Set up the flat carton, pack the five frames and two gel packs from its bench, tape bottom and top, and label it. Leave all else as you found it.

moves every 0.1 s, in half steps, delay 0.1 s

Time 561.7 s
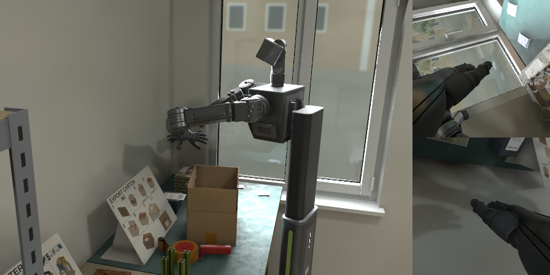C515 R458640801410512541475564428034t558573573i528615587m504624591r482617587l460598575e565579812 L486648769484550585401494486033t558427573i528385586m505377591r482383587l460402576e476591664

R524524522554456488500 L506528508504556560500
R526526524554454488500 L504530508504558560500
R528530526554452486500 L500532510502558560500
R530534526554450486500 L496532512500558558500
R532534526554446484500 L494532514498558558500
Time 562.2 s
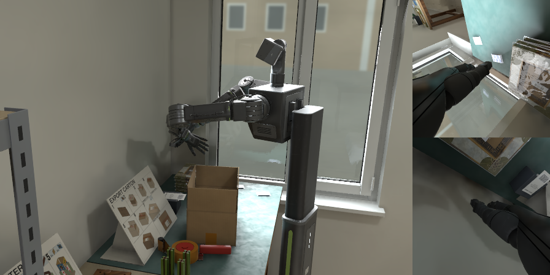C515 R462645805402509516500588452034t558573573i528615587m504624591r482617587l460598575e565576812 L487654771500544590413456522033t558427573i528385586m505377591r482383587l460402576e476588673

R534536526554444484500 L492532516498556556500
R538538526552440482500 L490534518496554554500
R540540524550438482500 L490532520494552552500
R542540524548436480500 L490530520492550550500
R544540522546436478500 L490528522492546548500
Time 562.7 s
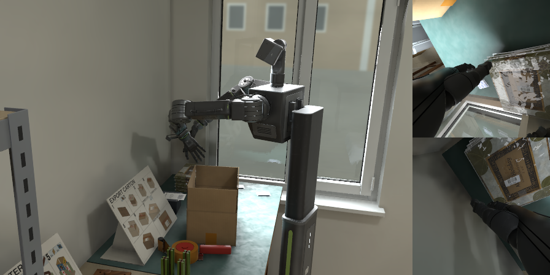C515 R469653809404520481522597491034t558573573i528615587m504624591r482617587l460598575e566577812 L485660774516549586449430550033t558427573i528385586m505377591r482383587l460402576e479586686

R546542522544434476500 L492528522490542546500
R550542520542434474500 L492526524490540544500
R552542520538434474500e510552506 L496524524488536542500e530506562
R554540520536434472500e510552504 L498524524486532538500e532514558
R560540522536434470500 L504524524486528536500e532520552
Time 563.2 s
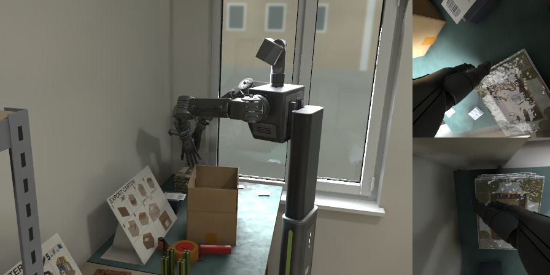C515 R478662812425544451532590531034t558573573i528615587m504624591r482617587l460598575e567582813 L484666779523561576487424564033t558427573i528385586m505377591r482383587l460402576e484585698

R562538524536432468500 L508522524486526534500
R564538520534432466500e486528488 L512522522486524532500
R562534518530434464500 L514520520484520530500e538520550
R556530514526444468500 L512516518486516524500
R546524510520454474500 L512514514490512518500
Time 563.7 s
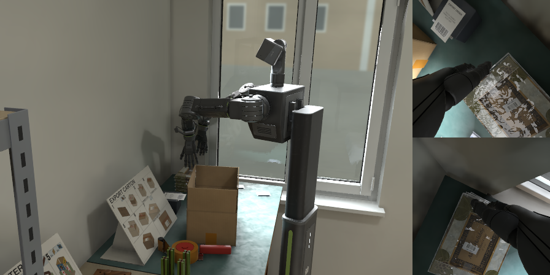C515 R491671817463569438528572563034t558573573i528615587m504624591r482617587l460598575e566587812 L485671784521573565515432572033t558427573i528385586m505377591r482383587l460402576e490588707

R530514506514470484500 L508508508494508512500
hold
hold
hold
hold
